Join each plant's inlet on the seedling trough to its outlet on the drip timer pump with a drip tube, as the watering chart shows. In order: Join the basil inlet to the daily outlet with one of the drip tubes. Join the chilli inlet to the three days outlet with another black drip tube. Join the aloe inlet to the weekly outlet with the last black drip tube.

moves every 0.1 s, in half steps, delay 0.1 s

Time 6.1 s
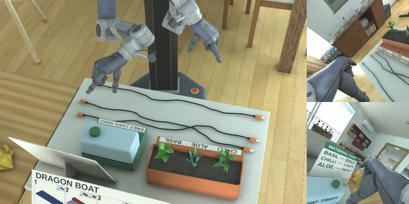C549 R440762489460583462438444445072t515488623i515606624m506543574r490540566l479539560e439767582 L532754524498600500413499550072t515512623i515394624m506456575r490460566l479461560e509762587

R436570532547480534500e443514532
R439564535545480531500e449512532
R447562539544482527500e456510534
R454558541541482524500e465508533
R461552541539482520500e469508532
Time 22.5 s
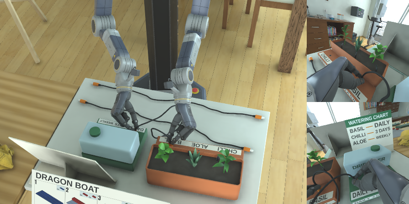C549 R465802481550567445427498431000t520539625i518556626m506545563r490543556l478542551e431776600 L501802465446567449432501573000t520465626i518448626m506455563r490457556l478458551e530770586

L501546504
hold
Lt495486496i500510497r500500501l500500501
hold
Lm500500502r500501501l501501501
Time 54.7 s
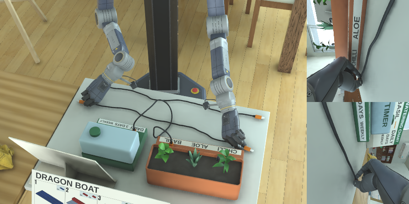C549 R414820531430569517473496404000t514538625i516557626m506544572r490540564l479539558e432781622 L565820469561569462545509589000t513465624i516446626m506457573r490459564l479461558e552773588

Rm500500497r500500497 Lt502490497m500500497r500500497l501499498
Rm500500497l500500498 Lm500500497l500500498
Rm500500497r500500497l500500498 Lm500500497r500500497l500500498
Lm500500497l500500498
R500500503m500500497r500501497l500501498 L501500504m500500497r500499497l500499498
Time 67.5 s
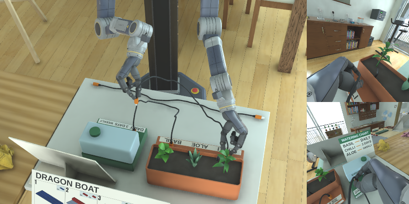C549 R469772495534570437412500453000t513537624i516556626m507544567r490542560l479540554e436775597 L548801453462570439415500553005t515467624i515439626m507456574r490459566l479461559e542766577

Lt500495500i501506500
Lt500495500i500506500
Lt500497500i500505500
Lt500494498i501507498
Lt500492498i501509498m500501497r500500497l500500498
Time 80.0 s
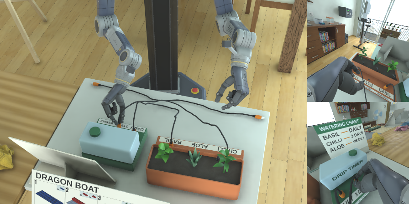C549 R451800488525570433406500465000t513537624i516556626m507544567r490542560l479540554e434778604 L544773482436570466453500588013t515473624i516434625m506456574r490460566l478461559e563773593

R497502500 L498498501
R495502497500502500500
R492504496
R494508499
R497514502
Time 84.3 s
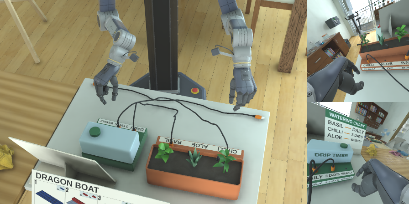C549 R440797514503594466422481441013t515527624i515566625m507543574r490540567l479539560e435781619 L557784490484597484478512597013t515473624i516434625m506456574r490460566l478461559e569771593

R490508556527482535500 L526528523502516458500
R498508555527482537500 L526530523502516460500
R502510554525484539500 L526530523503514462500
R503508553524486540500 L526528523502514463500
R500508556525486539500 L526528523502516463500
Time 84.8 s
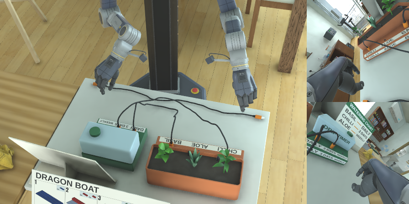C549 R437800530474596489442475423013t515527624i515566625m507543574r490540567l479539560e437782626 L566792495520597487498514599013t515473624i516434625m506456574r490460566l478461559e568774600

R495510555528486536500 L526526523500516462500
R488510555530486535500 L527526525500516462500
R476514557533486533500 L528532526502518460500
R468520556533488530500 L530536525501518459500
R464528548531490524500 L526540523500514464500
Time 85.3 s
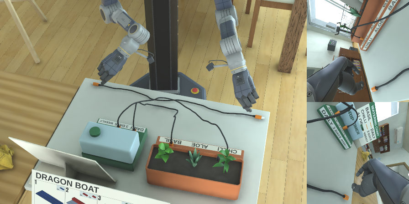C549 R433803546443582508461482410013t515527624i515566625m507543574r490540567l479539560e438781634 L575800501551584482518509598013t515473624i516434625m506456574r490460566l478461559e563778610

R468534540526492517500 L520544520501512472500
R475530527517496512500 L515536513500510480500
R487522515509498505500e511496517 L509526508499506488500
R493512508 L504514505
L500504503
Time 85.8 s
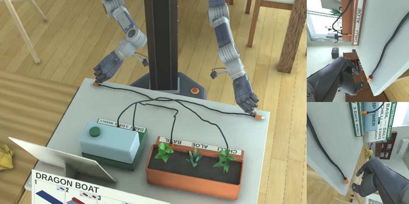C549 R426810555431569520469496405013t515527624i515566625m507543574r490540567l479539560e440780643 L581810505567570476530504595013t515473624i516434625m506456574r490460566l478461559e556781619

R501500502500500500500
hold
R498500501
R498504501 L500502503
R498508501 L500508503
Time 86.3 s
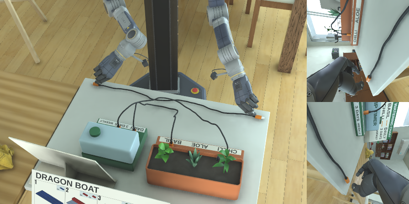C549 R426810555431569520469496405013t515527624i515566625m507543574r490540567l479539560e441780643 L581810505567570476530504595013t515473624i516434625m506456574r490460566l478461559e556781619

R500516503 L500516503
R500524503 L498522504502500499500
R500526500500498500500 L498526504
R500526500 L498526504
R500522503 L500522503
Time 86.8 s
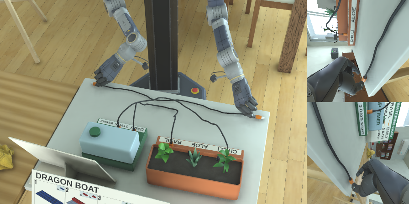C549 R426815555431569520469496405013t515527624i515566625m507543574r490540567l479539560e441780644 L581815506568570476530503595013t515473624i516434625m506456574r490460566l478461559e555781620

R498518501 L500518503
R498512501 L501512502
R498508501 L500506500
L500504503
Rt501500500 Lt501499500
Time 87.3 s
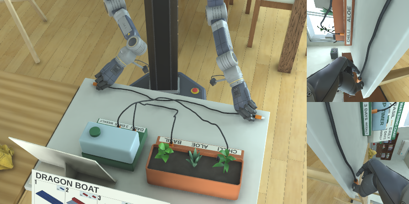C549 R425820555431569520470496405013t514527624i515566625m507543574r490540567l479539560e441780644 L581820506568570476530503595013t514473624i516434625m506456574r490460566l478461559e555781620

L501502502
Rt501503500i500496500 Lt502497500i500502500
Rt501504500i500495500 Lt502493499i500506499m500500497r500499498l501500498
Ri501495500 Lt502491498i500508498r500500497
Rt502504500i501495500 Lt502492498i501508498m500500497l501499497
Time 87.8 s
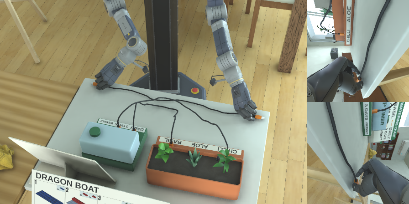C549 R426820555431569520469497405009t513529624i515563626m507543574r490540567l479539560e441780644 L581820506568569476530503595008t514470624i516437625m506456573r490460565l479461558e555781620

Rt502504500i501495500 Lt502494499m500500497r500500497
Rt501504500i500494500 Lm500500497r500500497l501500498
Rt501504500i501493499 Lm500500497l500500498
Rt501504500i501493499 Lt501498500i500503500m500500497r500500497l500500498
Rt501504500i501493499 Lm500500497l500500498
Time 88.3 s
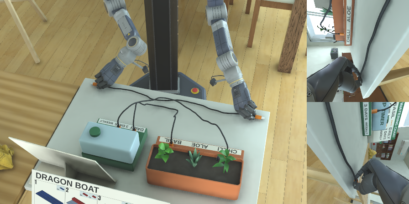C549 R425820555431569520470496405001t514534624i516557626m507543574r490540567l479539560e441780644 L581820506568569476530503595000t515463623i516442623m506456568r490460561l479460555e555781620

Rt501501500i501496500 Lt501497499i500503499m500500497r500499497l500499498
Rt501504499i501495498r500500499l500500499 Lt501496499i500504499m500500497l500499498
Rt502508497i502491496m500500497r500500497l500500497 Lm500499498r500499498
Rl501500497 Lm500499498r500499498l500499499
Rt501509498i501490497m500500497r500500497 Ll500499499
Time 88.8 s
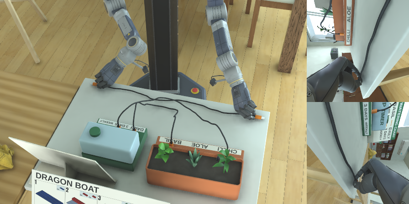C549 R425820555430569519470496405000t515536624i516555626m507543572r490540565l479539558e441780644 L581820506568569476530503595000t515462623i516443624m506456564r490459557l478459552e555781620

Rm500500497r500500497l501501497 Lt501496499i501504499r500499499
Rm500500497r500500497 Lr500498499
Rm500500497r500500497l500500498
Rt502509497i502489496m500500497r500500497l500500498
R500498503 L500498503
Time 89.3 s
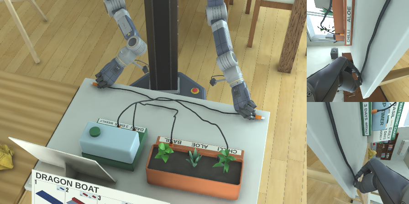C549 R425820555431569519470496405000t514536624i516555626m507543568r491540560l479539554e441780644 L581820506568569476530503595000t515462623i516443624m506455563r490457556l478458551e555781620

R501492502m500500497r500501497l500501498 L500492503
R503480500t501508498i501491497 L497480502500498500500t501497499i500503499e507500499
R506466498t501506498i501494498m500501498r499502499l500501499 L494466502498498501500t501500500i499500500m500500501r500501501l501500501e509498498
R510448497499500498500t501505499m500501501r499502501l500501501 L487450500498498504500m500501503r500501503l501501502
R514432492495500497500m500501502r499501502l500500502 L479438496497494510500m500501504r500501503l501501503
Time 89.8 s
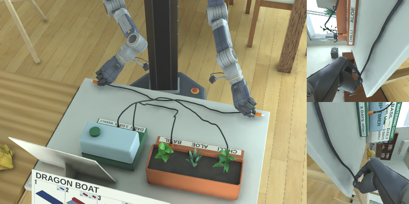C549 R427814555431569520469496405000t515535624i516554626m507544564r490541557l479541552e441780643 L580815506567570477529504596000t515463623i516442624m506455563r490457556l478458551e555781620

R519420482492498493500m500500503r500500502 L467436490495490517500i500501500r500501503
R524414476489498489500 L461438482491486525500m500500502
R528420471483500485500 L456446476488482530500
R527430463480502485500 L452456474487478533500t500499500i500502500
R528438458480506480500 L451462473487476535500t499499501i500502501m500500507r500501506l500502506
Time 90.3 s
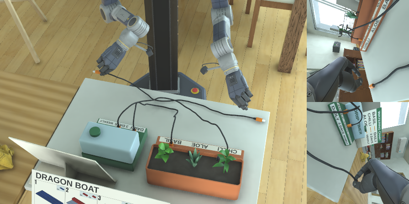C549 R433793548438578511469488406000t515535625i516554626m507544567r490541560l478541554e438781634 L570800502554581479515516598000t516462623i516443624m506456567r490459560l479459554e560779613

R527446456477512477500 L452464471487476538500
R524454453476516476500 L457464470487476538500t499499501i500503501m500500506
R523460452475518474500 L459464471487476538500t500497501i501505500
R516470459479518476500 L467472475487482533500t500497500
R508484481489510486500 L483486488492490516500t500496500
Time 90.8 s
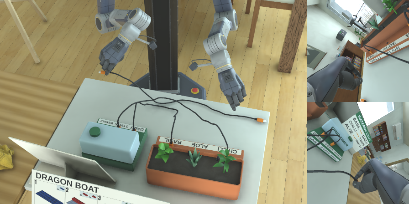C549 R441781534457590499454476415000t515535625i516554626m507544567r490541560l478541554e435780613 L557791493528593478485527595000t515461625i516447626m506457574r490460566l479461560e562776601

Lt501495498i501507498m500500499l500499499
Lt501491497i502511496m500500497r500500497l501500497
L500498503t501495498i501506498l501500497
Lm500500497l501500497
Lt500495499m500500497r499499498
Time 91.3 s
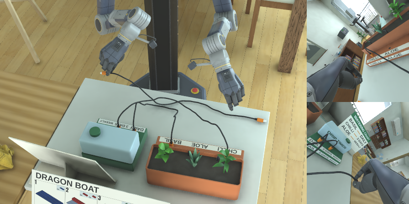C549 R442780533460592497450476417000t515535625i516554626m507544567r490541560l478541554e435779610 L555790492524594476481529594000t515459624i517449626m506457572r491460563l479461557e562776599

L504504505502502496500t500496498m500500497r499499498
L512508509503506490500t500496499i500504499l500499499
L521516514504512482500t500501499i499499500m500500501r500500501l500500501
L528524516505516474500t500509500i499490500m500500504r500501503
L536528520508518468500t500513500i498485500m500500505r500502503l500501503
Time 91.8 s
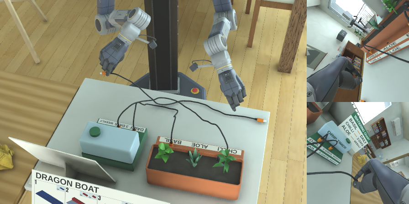C549 R442780533460592497450476416000t515535625i516554626m507544567r490541560l478541554e435779610 L559793494532592477490528596000t515461624i516448626m506457569r490459562l479461556e562776602

L538534523509520465500i499487500m500500504r500501503
L541534524509522465500r500500502l500500502
L541534524511522466500
L543534522513522467500
L542536521512522470500
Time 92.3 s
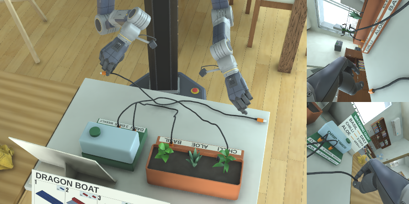C549 R442780533460592497451476416000t515535625i516554626m507544567r490541560l478541554e435779610 L571801499556580476517517597012t515473624i515434626m506457574r490460566l478461559e560779612

L539538518512518473500
L531536514510514477500
L520528510506510485500
L512518506502504493500
L504508502502502499500
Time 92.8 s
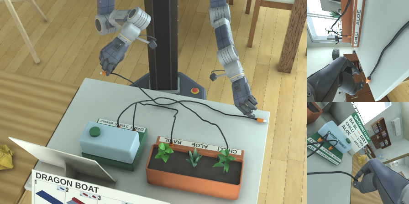C549 R442780533460592497451476416000t515535625i516554626m507544567r490541560l478541554e435779610 L580810503567569474532504594013t515473624i515434626m506457574r490460566l478461559e558780617

L501502502
L500498503500500500500
L500498503
hold
L501502502
L504508499
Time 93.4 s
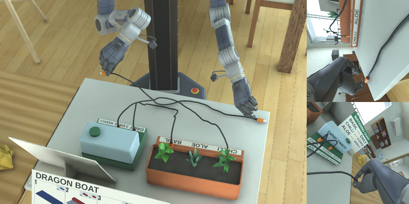C549 R442780533460592497451476416000t515535625i516554626m507544567r490541560l478541554e435779610 L580811503567569474533503594013t515473624i515434626m506457574r490460566l478461559e558780617

L507514499
L510520500
L508522501
L506522501
L501520502
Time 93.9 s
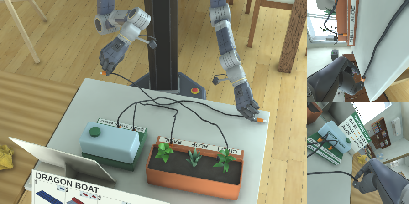C549 R442780533460592497451476416000t515535625i516554626m507544567r490541560l478541554e435779610 L583816502567569474533503594013t515473624i515434626m506457574r490460566l478461559e558780617

L500516500
L498512501
L498506501
Lt501499500
hold
Lt502495500i500505500
